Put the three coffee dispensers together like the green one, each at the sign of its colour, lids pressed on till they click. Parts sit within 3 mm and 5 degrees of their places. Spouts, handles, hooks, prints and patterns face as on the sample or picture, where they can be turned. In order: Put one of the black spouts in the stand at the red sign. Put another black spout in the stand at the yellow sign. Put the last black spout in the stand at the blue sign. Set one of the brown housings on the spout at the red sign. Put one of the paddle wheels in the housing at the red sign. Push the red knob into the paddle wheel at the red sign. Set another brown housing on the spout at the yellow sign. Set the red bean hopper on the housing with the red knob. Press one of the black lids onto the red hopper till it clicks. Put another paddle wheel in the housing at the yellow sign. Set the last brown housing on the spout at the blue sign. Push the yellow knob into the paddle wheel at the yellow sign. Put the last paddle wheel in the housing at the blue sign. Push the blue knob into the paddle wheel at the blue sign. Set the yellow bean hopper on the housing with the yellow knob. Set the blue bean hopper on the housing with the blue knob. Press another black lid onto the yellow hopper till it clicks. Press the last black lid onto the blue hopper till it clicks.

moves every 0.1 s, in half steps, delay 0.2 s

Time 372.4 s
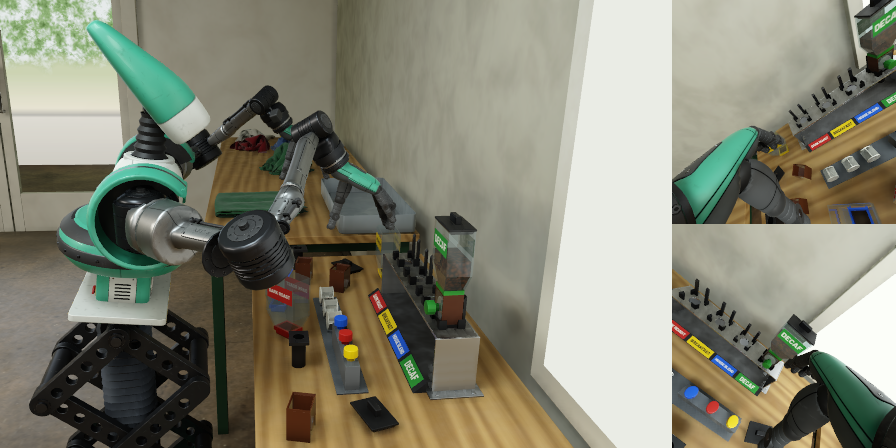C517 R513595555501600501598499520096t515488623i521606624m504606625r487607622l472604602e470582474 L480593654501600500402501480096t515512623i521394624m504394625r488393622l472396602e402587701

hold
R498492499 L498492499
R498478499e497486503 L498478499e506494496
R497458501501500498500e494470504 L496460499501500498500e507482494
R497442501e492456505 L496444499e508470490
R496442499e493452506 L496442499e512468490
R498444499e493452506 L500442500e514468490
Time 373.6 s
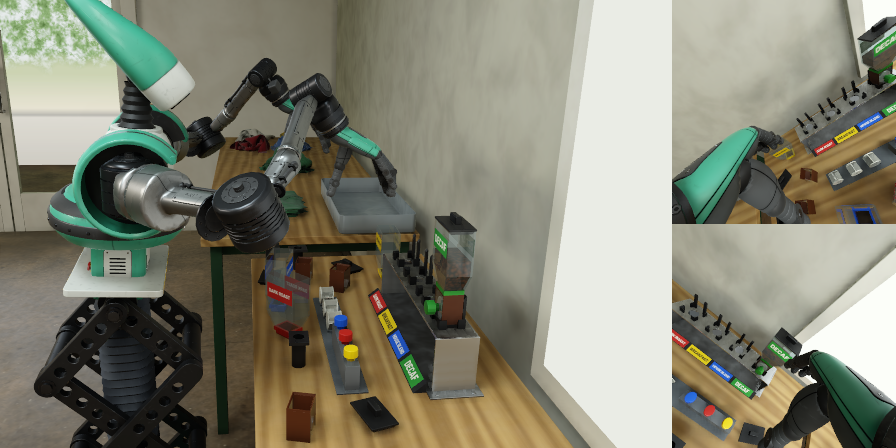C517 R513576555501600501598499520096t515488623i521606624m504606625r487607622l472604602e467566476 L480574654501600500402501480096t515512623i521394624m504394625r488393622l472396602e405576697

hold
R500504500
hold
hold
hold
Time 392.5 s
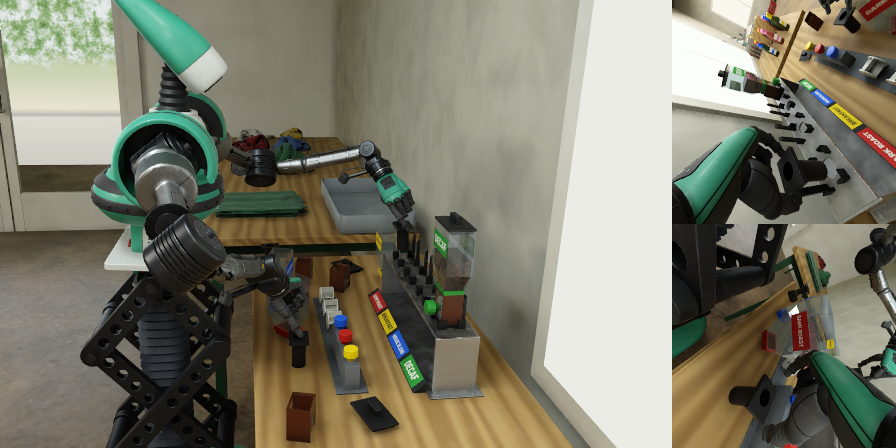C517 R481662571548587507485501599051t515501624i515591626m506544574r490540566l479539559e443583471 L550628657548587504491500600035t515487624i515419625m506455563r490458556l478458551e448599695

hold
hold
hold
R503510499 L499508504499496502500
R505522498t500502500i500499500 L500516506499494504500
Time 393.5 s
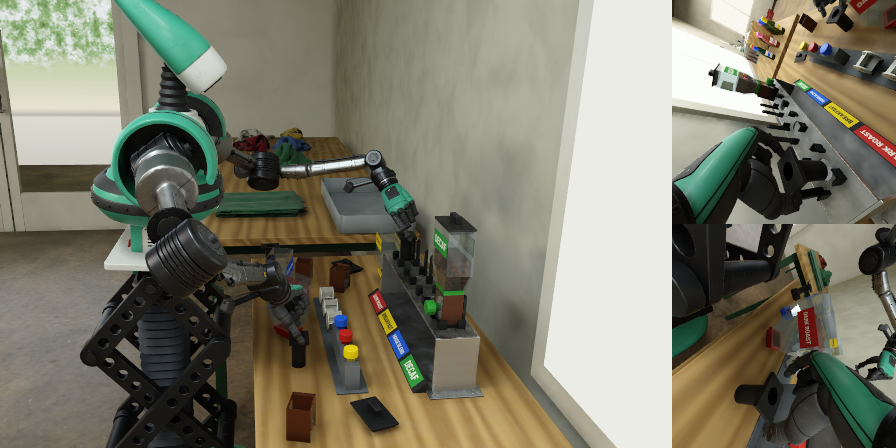C517 R482668571548587507485501599046t515506624i515589626m506544574r490540566l479539559e444586472 L551635658547588503491502600035t515487624i515419625m506455563r490458556l478458551e448602694

Rt500504500i500497500 L504550501500500504500
Rt500504500i500497500 L504548500500500504500
Rt500504500i500497500 L503546499500500504500t501491500i500508500r500499500
Ri500496500 L502536501t500497500i500503500
Rt500503500 L499526502t500501500i500499500r500501500
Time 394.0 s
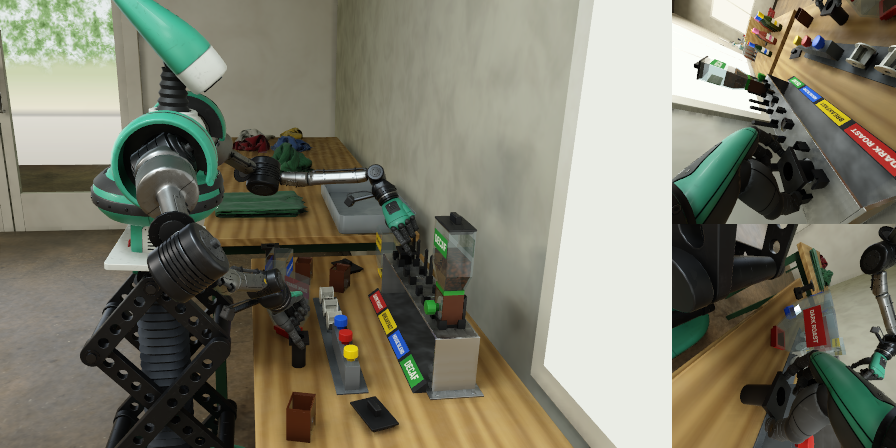C517 R482670571549587507485501599038t515511624i515584626m506544574r490540566l479539559e444587473 L552646658545589503491501600035t515487624i515419625m506455563r490458556l478458551e449605690

Rt500501500i500499500 L499514502t499502500r500501500
Rt500505500i500496500m500500499r500500498l500500499 Li500498500
Rt501510499i501491499m500500497r500500497l501500497 Lt500503500i500498500
R500496500i501490499 L500498500t500506500i500495500m500500502r500500501l500501501
R500482500t501511499i501489499m500500497r500500497 L500484500t500507500i500495500m500501506r500502503
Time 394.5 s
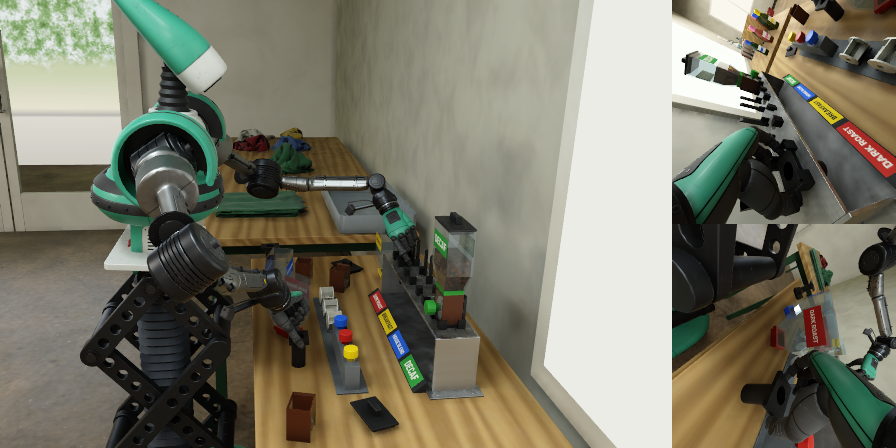C517 R482670571549587507485501599036t515513625i515583626m506544573r490540565l478539559e444587473 L552651658544590503491501600038t515489624i515416625m506455563r490458556l478458551e449605689

R503460503t500512499i501489499m500500497r500500497l501500498 L499466502t500504500i500498500r500501506l500502505
R515436512m500500497l500500498 L497456503500498500500t500505500i500496500m500500506
R530420524m500500497r500500497l500500498 L488458508500494500500m500500506r500500503
R548414537m500500497l500500498 L471464519500486500500r500500502l501500502
R561416548m500500497r500500497l500501498 L454470532500480500500m500500503r500500502
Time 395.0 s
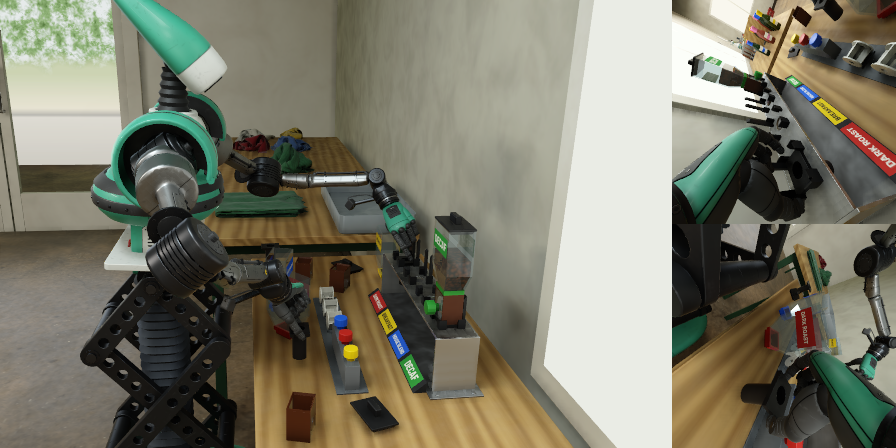C517 R483661572549587507485501599034t515514625i515582625m506544568r490540561l479539555e445583472 L551645658544590504490501599048t515497624i515410625m506456570r490459562l478461555e448604692

R570422558498498499500 L434474546500472500500r500500502l501500502
R578428561m500500497r500501498l500501498 L421474556500466500500m500500501r500500502e404478573
R583436563501498498500 L410478563500462500500r500500502l500500502
R585442564501498498500 L409480562502462501500l500500502
R587450565t501511499m500501499r499501499l500501499 L407484561502462501500
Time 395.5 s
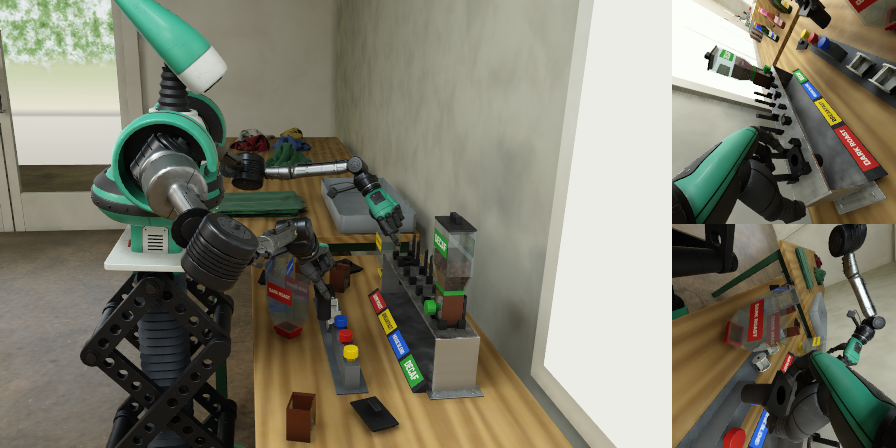C517 R500641585548587507484501599034t515514625i515582625m506544564r491541558l479541552e460585481 L537638669543589514468501595051t515498624i515409625m506456574r490460565l479461558e428600707

R589454565e570496569 L409486562502462501500
R588462563500498500500e564492569 L412492559500464500500
R584468561r500502499e557492570 L417494556503466499500
R586476562501498498500 L418498555502466501500e460304515
R593478565 L412498557502464501500e469316493
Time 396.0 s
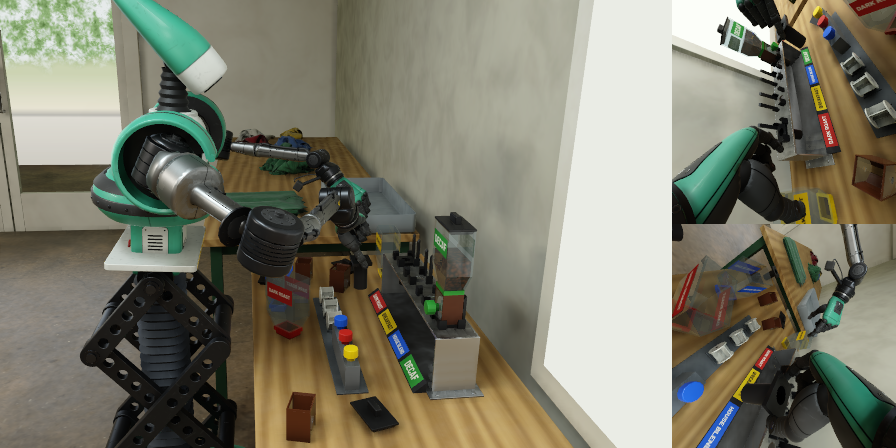C517 R522630602548587508483501598035t515513625i515582625m506545562r490542556l478542551e477585498 L514635685537589528439500580051t515498624i515409625m506456574r490460566l479461560e404573720

R599484567501498498500 L409500562500462500500
R599490567 L405504565500460500500
R589500563 L405510567500460500500
R580510555 L405514567500458500500
R560518540 L407520566502458501500
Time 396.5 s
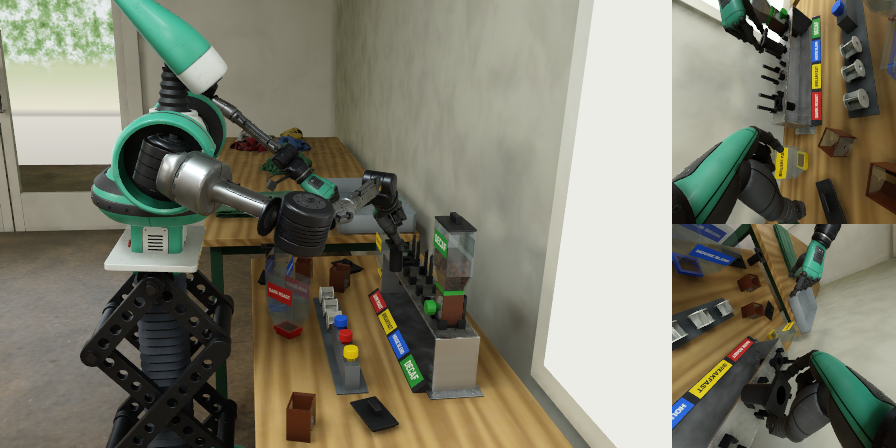C517 R545626618548588509481501598035t515513625i515582625m506545562r490543556l478542551e488584521 L492635699527588539418500557051t515498624i515409625m506456574r490460566l479461560e392543716

R542522524 L409524562502460501500
R522518510501500498500 L409530560502460501500
L410536558502460501500
R501502498 L415548556502460501500
L418558553502462501500
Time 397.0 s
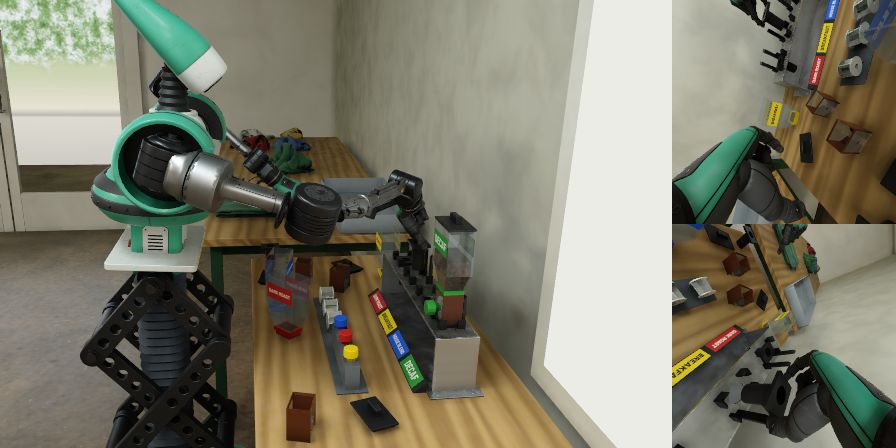C517 R556630626548588509481501598035t515513625i515582625m506545562r490543556l478542551e489585533 L468641716513588546403500526051t515498624i515409625m506456574r490460566l479461560e374543711

L432564545502464501500
L449566534502468501500
L471558519502476501500
L486546510502484501500
L495526502502490501500
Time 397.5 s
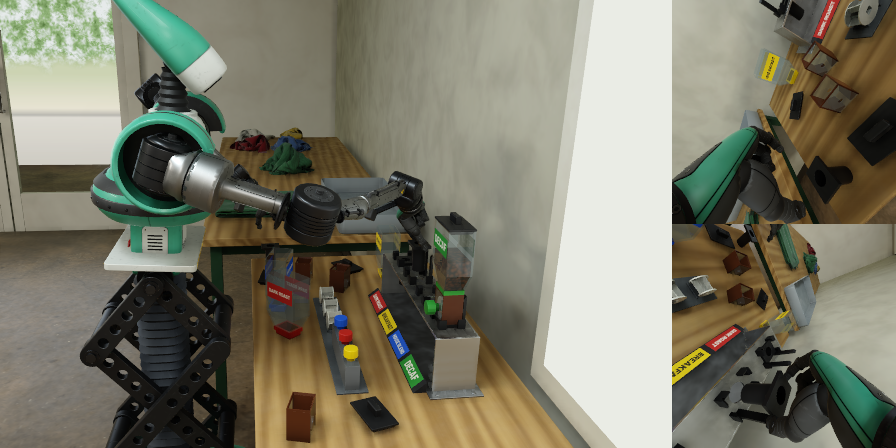C517 R556630626548587509481501598035t515513625i515582625m506545562r490543556l478542551e489585533 L451656727498588548400500496051t515498624i515409625m506456574r490460566l479461560e370552711

L498510499
hold
L500500500
R500498500
hold
Rt502512498i500489499
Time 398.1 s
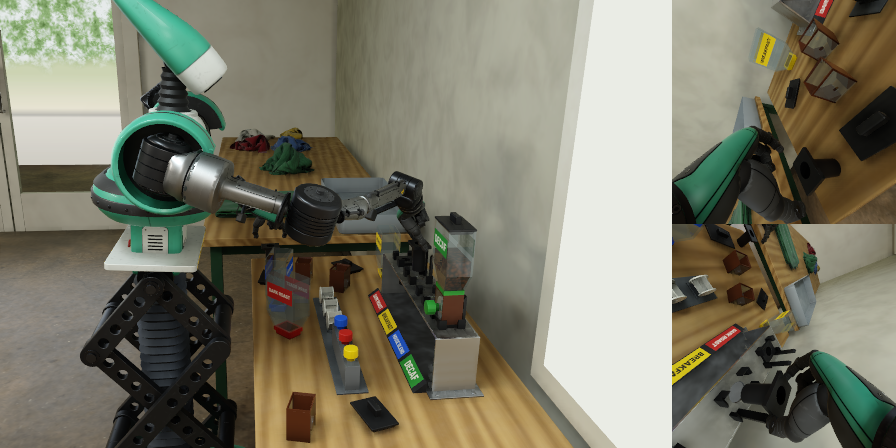C517 R556630626548587509481501598035t515513625i515582625m506545562r490543556l478542551e489585533 L450661728495587549401500490051t515498624i515409625m506456574r490460566l479461560e372555712

R500498500
hold
hold
R500498500
Rt499511499
